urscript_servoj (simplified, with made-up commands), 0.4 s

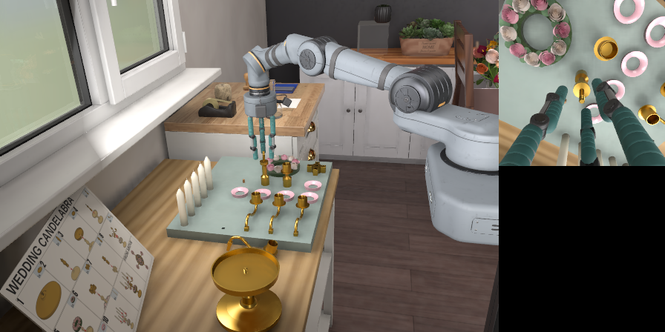R joints 40 -8 73 36 -24 85 -132, 619 -371 145, 0 1 -100, -97 25 0, 43. Torso joints 795. Camera 263 933 746, 27 -86 -43, -96 -27 -7
servoj([0.6953, -0.1407, 1.2761, 0.6248, -0.4255, 1.4793, -2.2984])
rq_move(169)
set_torso([0.795])

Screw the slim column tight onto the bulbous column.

servoj([0.6992, -0.1460, 1.3260, 0.6367, -0.3961, 1.4008, -2.2678])
